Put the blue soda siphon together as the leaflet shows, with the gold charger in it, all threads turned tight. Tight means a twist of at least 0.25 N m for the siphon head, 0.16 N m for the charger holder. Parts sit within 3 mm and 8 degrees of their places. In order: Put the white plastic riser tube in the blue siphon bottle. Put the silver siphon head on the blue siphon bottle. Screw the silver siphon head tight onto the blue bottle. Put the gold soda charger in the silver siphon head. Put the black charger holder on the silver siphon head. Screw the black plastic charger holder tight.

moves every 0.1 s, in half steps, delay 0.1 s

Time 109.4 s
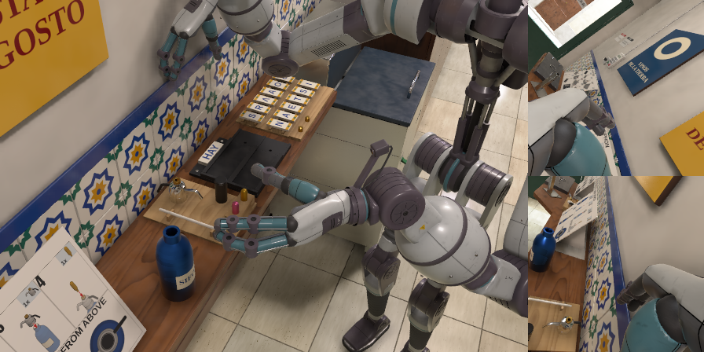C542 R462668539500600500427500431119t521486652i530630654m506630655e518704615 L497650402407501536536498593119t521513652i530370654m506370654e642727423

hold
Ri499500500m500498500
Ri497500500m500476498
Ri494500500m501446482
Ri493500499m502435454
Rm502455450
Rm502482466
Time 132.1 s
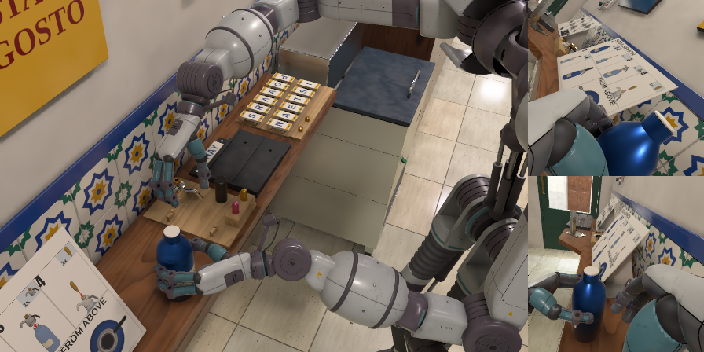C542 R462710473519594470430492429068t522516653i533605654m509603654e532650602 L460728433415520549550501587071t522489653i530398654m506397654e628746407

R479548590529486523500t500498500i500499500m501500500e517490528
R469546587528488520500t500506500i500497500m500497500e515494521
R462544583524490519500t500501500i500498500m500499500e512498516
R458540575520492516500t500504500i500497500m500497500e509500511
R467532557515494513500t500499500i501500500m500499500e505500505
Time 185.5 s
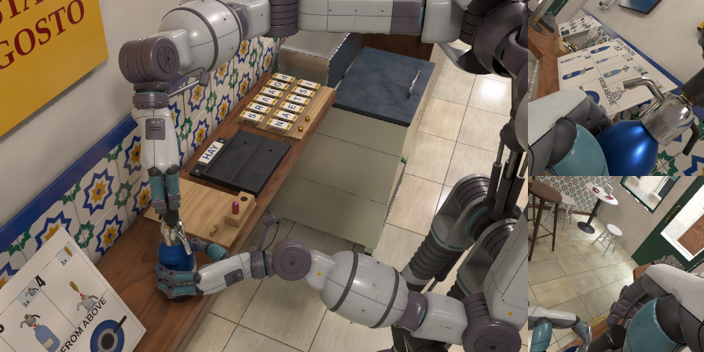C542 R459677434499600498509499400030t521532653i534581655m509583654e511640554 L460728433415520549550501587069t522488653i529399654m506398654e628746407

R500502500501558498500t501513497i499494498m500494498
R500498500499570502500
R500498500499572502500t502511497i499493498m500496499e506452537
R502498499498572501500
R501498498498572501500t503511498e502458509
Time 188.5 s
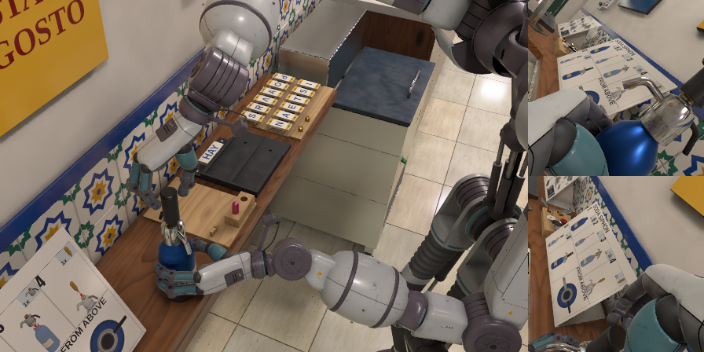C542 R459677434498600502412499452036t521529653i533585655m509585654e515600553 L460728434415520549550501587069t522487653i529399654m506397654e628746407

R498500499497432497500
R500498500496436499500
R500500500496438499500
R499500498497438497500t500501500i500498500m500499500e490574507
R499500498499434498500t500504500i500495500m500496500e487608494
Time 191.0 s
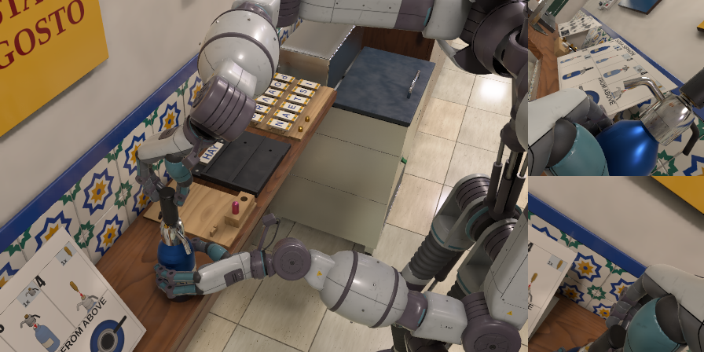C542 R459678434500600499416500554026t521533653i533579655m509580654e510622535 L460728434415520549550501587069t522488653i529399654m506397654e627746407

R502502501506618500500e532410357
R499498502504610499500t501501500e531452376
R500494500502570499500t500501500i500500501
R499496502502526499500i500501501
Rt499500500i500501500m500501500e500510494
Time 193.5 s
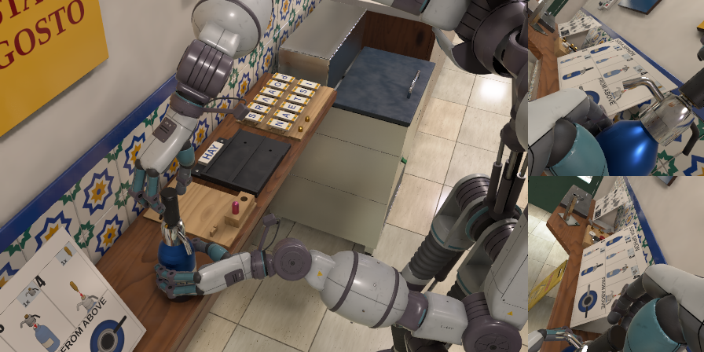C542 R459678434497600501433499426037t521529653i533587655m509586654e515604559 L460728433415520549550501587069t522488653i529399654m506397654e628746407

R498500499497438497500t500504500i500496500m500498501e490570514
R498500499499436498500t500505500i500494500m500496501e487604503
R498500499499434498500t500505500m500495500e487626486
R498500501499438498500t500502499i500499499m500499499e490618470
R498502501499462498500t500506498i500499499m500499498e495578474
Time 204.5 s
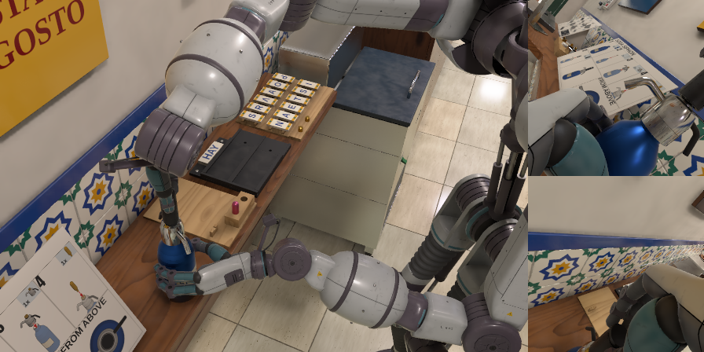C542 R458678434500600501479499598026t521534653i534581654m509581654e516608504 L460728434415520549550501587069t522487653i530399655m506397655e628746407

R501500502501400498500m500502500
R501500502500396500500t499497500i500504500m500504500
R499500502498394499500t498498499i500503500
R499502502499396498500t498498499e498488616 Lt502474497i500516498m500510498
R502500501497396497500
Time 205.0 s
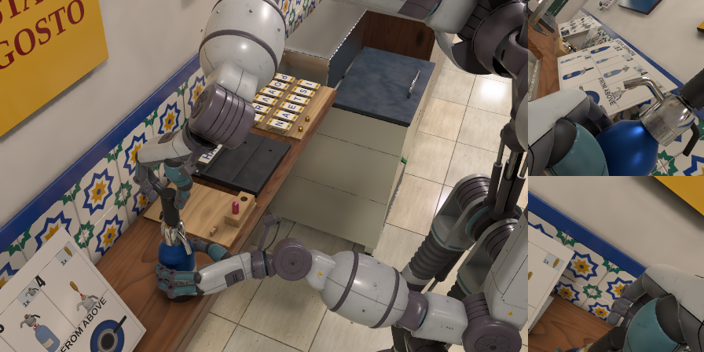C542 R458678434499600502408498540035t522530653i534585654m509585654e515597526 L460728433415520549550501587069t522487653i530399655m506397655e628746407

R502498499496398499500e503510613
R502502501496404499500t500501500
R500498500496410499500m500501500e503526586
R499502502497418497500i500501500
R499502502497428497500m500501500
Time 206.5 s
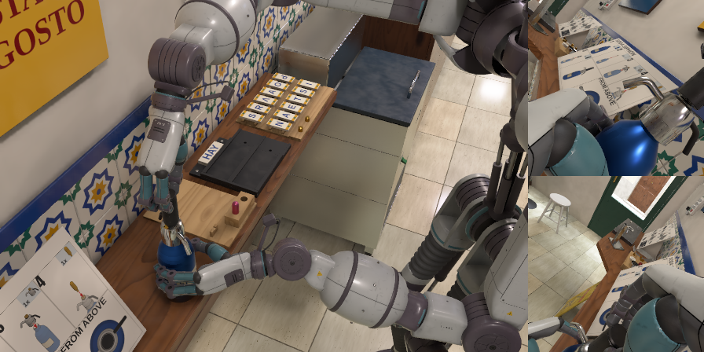C542 R459678434499600500460499408024t521535652i533581654m509580654e513622562 L460728433415520549550501587069t522487653i530399655m506398655e628746407

R500500500500566500500t501511498m500495499
R500500500499568502500i500494499
R499500498499572502500t501509498i500496499
R499500498500578500500t501506499i500497499m500497499e495472453
R498500499502584501500t501503499i500499499m500498499
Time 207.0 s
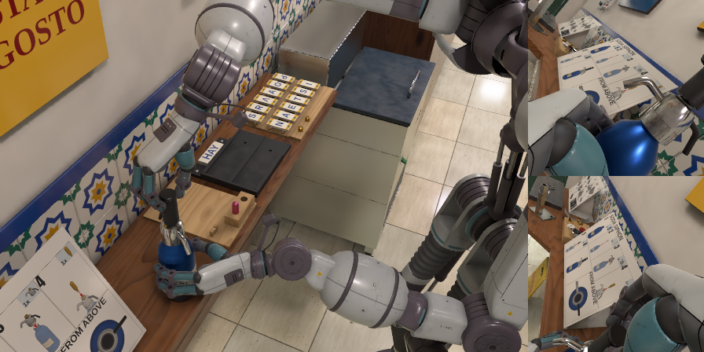C542 R459678434500600499413499451023t521535653i534579654m509579654e513615559 L460728433415520549550501587069t522487653i530399655m506398655e628746407

R498500499504590501500t501502500m500499500e492476419
R498500499504594501500t501502500i500500501
R500500500504596501500t501504500i500500501e493490398
R500502500504584501500t501503499
R501500498504548501500t500501500i500499499m500500499
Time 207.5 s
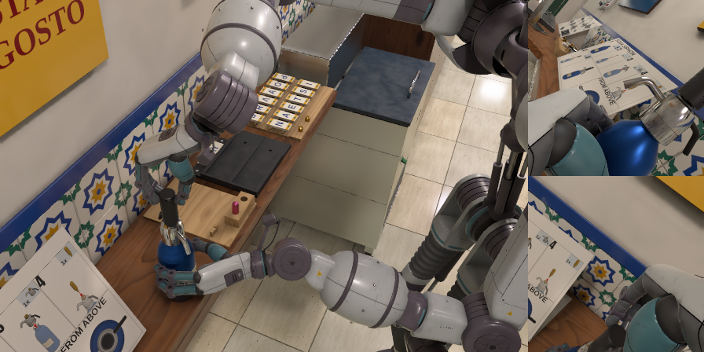C542 R459678434500600499406500534025t521534653i534580655m509579654e511611539 L460728434415520549550501587069t522487653i530399655m506398655e627746407

Rt500499500i500500499m500501500
Ri500501499
Rt501499500i500502500m500502501
Ri500502500m500502500
Rt501499500
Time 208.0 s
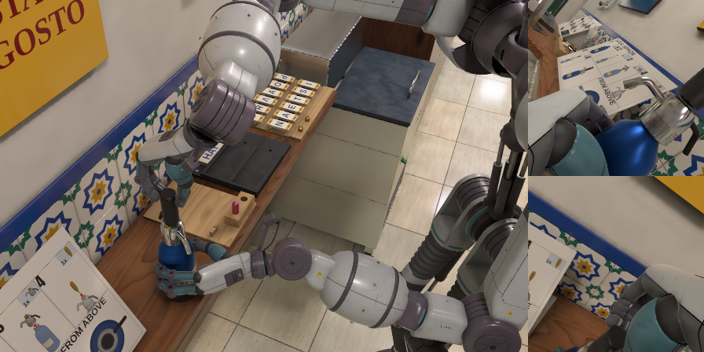C542 R459678434499600501411499546029t520531654i534581654m509580655e511611532 L460728434415520549550501587069t522487653i530399655m506398655e628746407

hold
Rt501500499
Ri500499500
hold
Rt501501500
hold
Rt501500500i500500501m500498500
Ri500498501m500496500
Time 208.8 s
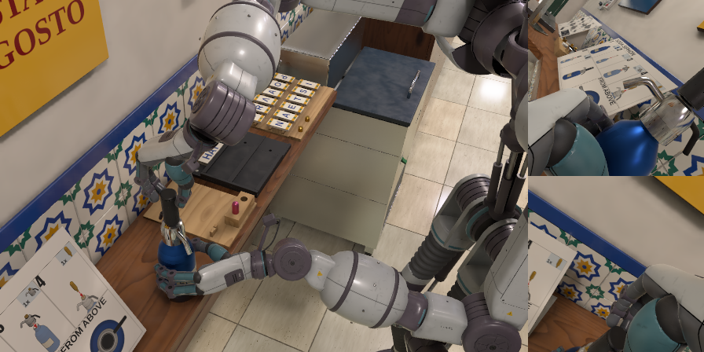C542 R459678434499600501411499546031t521530653i534581654m509581654e511611532 L460728433415520549550501587069t522487653i530399655m506398655e628746407

Ri500496500m500496500
Ri500494500m500495500
Ri500495500m500495500
Ri500495500m500501500
Rt500502500i499499499m500499499
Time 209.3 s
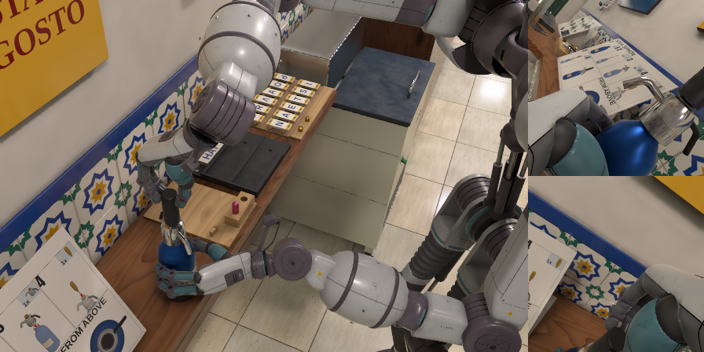C542 R458678434499600501411499546026t521529653i534575655m509576655e511611532 L460728433415520549550501587069t522487653i530399655m506398655e628746407

Rt501512498i499496498m499495498
Rt501517496i498493497m499492497
Rt502516497i499493498
R500500500500506500500t502516497i499492498m500492497
R500500500500526500500
R500500500500544500500e503504453
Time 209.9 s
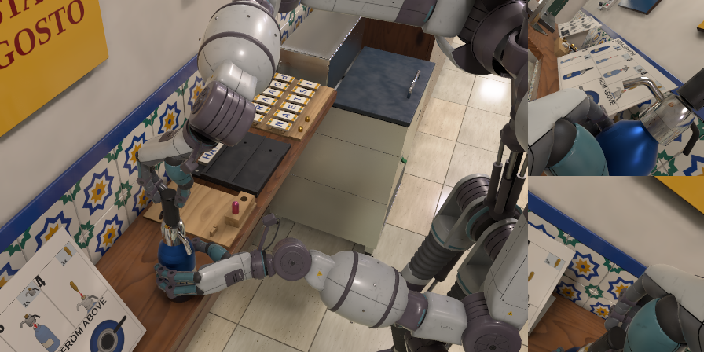C542 R459678434500600501413499550023t521532653i534575654m509576654e511611531 L460728434415520549550501587069t522487653i530399655m506398655e628746407

R501500498502550501500t502518495i498491497m499491496
R500500500502550501500t503521495i498491497m499490496e505504445
R500502500502550501500t504523493i498490496m499488495e508488442
R501502502502552501500e513470439
R502502501502552499500t507523494e517466438
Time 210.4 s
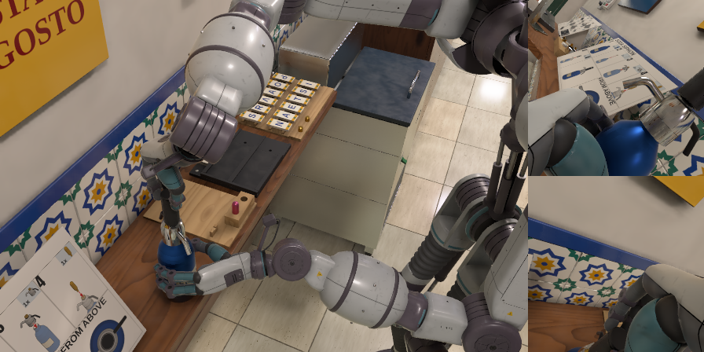C542 R459678434500600501445499583022t517532652i534573654m509576654e512611518 L460728433415520549550501586069t522487653i530399655m506397655e628746407

R500500500501544498500i498491497e515474446
R498500499500526500500 Lt503474497i499516498
Rt511523494
hold
R502500501
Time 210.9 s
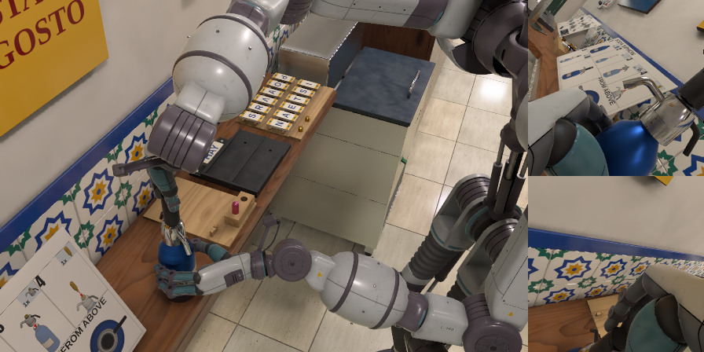C542 R459678434500600501468499595021t515533652i534572654m509576654e515606508 L460728433415520549551501586069t522487653i530399655m506397655e628746406

R502500501500504500500t513523494m499487494e502494492
R500500500500518500500e505492481
R500500500500524500500
R500500500502516501500
hold
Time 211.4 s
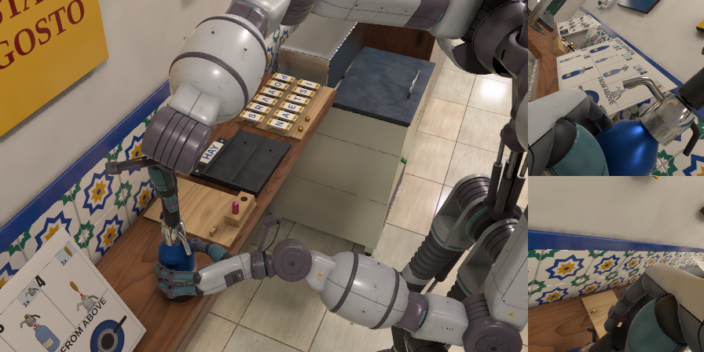C542 R459678434500600501478499598021t516533652i534573654m510576654e516605505 L460728433415520550551501586069t522487653i530399655m506397655e628746406

R500500500t514524494i497491497
hold
Rt509516497i498494498m499491497 Lt502483499i500510499m500507499
Rt501504499i500498499m500498499 Lt500496500i500502500m500502500
Rt499500500i501500500m500501500 Lt500501500i500499500m500499500
Rt499499500
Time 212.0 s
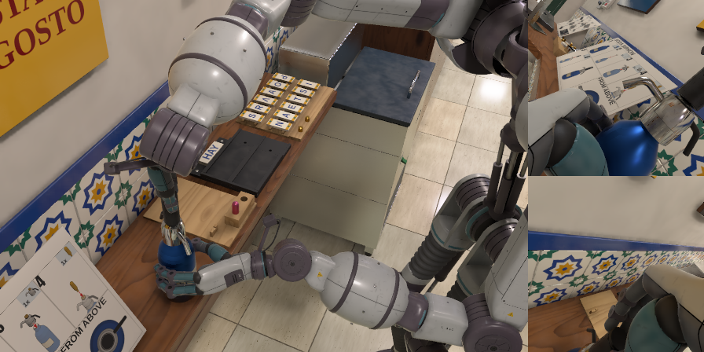C542 R459678434500600501479499598024t517531653i534574654m510577655e516606505 L460728433415520549551501586071t522489653i530398655m506397655e628746406

Ri500501500 Li500499500m500499500
Rt501499500m500501500 Lt500501500m500499500
Rt501497500i500504500m500504500 Lt500503500i500497500m500496500
Rt503493500i500511500m500511500 Lt500507500i500491500m500493500
Rt504491500i499516500m500512500 Lt500509500i500489500m500491500
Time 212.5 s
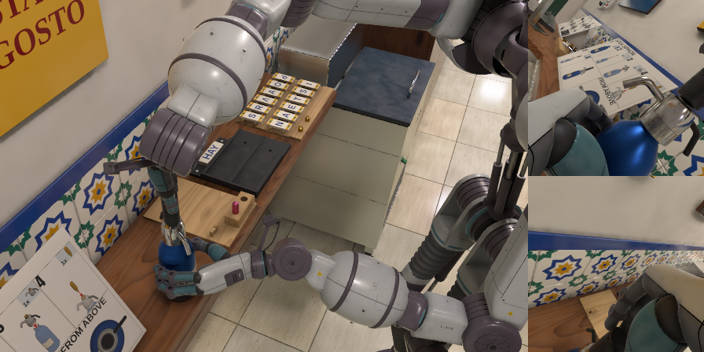C542 R459678434500600501479499598030t517528653i535577654m510581655e516606504 L460728433415520549550501587077t522492653i530395655m506393655e628746407

Rt503493500i499514500m499510499 Lt500509500i500489500m500491500
Rt502497501m499505500 Lt500508500i500491500m500491500
Rt501500500
Rt501502500 Lm500497499
Rt501502500
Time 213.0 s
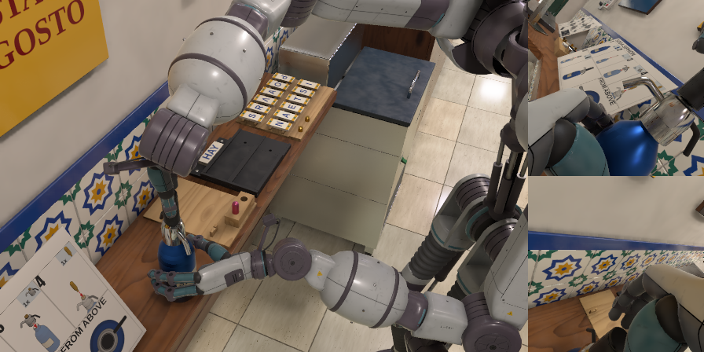C542 R459678434500600501479499598051t521521653i534593654m509593655e516606504 L460728433415520549550501587104t522504653i530379655m506380655e628746407

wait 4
R500494500
R500476500
R500458500e506472500 L503498497
R500454500500498500500e511460499 L517494490
R506458502500492500500e510458507 L532492482
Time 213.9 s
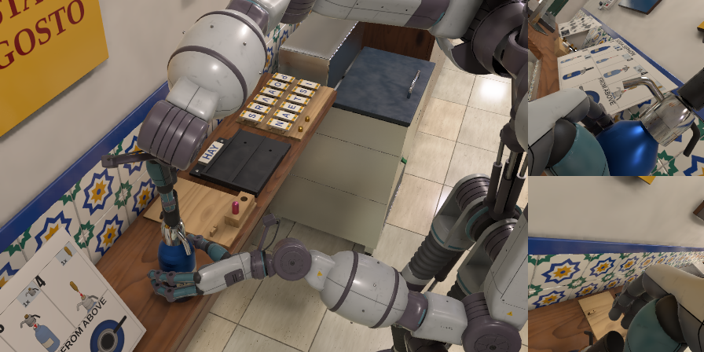C542 R459673434500600501479499598050t521522653i534593654m509593655e517603505 L460728433415520549550501587104t522504653i530379655m506380654e628746407

R519462507500480500500e509448527 L545490473
R535464516500470500500e507444550 L550486470
R551470527501466498500e504450568 L554488470
R554476528499468498500e504456568 L551488473
R542484522499474498500 L542490477
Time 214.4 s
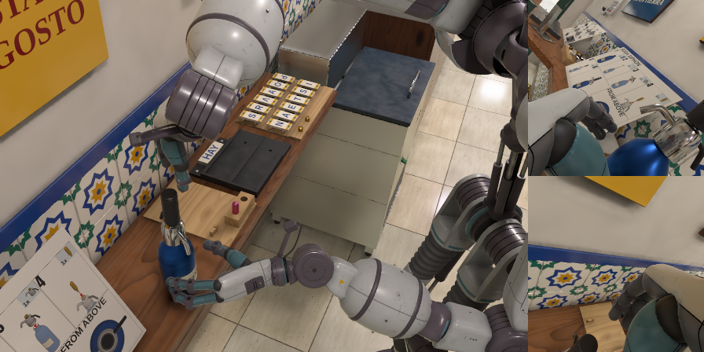C542 R464664436499600502463498593050t521522653i534593654m509593655e519589514 L470725427415520549550501587104t522504653i530379655m506380654e639745399

R526488511501484498500 L528492481
R512496503501492498500 L513498489
hold
hold
hold
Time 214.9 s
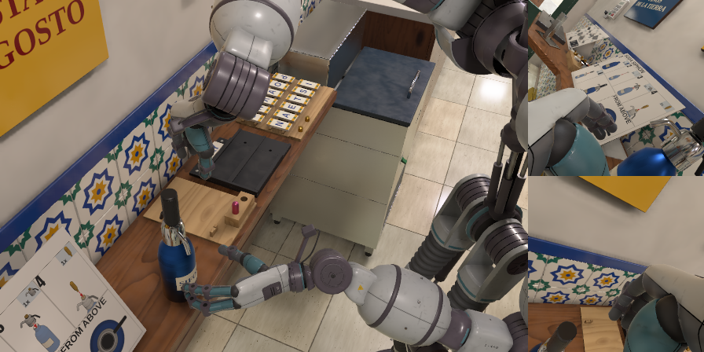C542 R473661441500600501447499585050t521522653i534593654m509593655e519585523 L479723422415520549550501587104t522504653i530379655m506380654e646744394

hold
hold
R501500498
hold
hold
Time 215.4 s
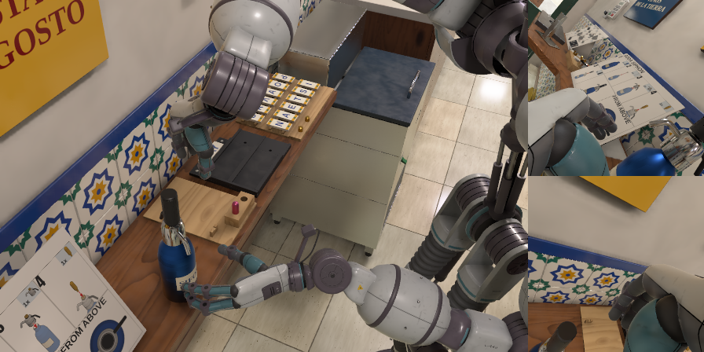C542 R473661441500600501447499585050t521522653i534593654m509593655e520585522 L479723423415520549550501587104t522504653i530379655m506380654e646744394

hold
hold
hold
hold
hold
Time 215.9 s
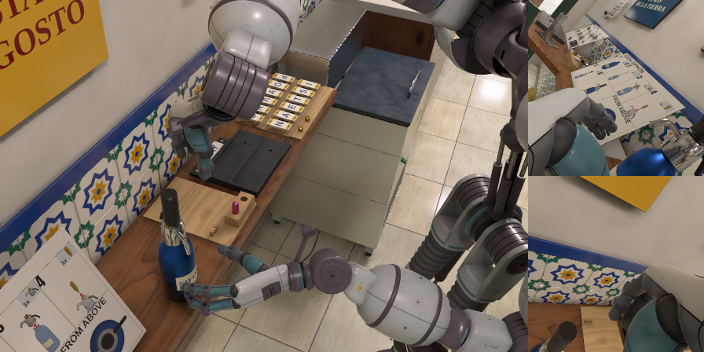C542 R472661441500600501447499585050t521522653i534593654m509593655e519585522 L479723423415520549550501587104t522504653i530379655m506380654e646744394

hold
hold
hold
hold
hold
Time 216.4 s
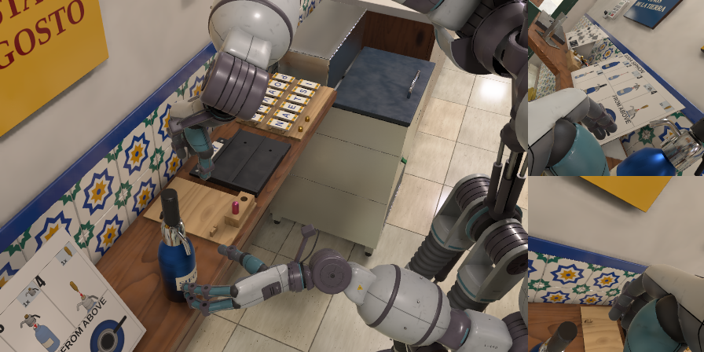C542 R472661441500600501447499585050t521522653i534593654m509593655e519585522 L479723422415520549550501587104t522504653i530379655m506380654e646744394

done
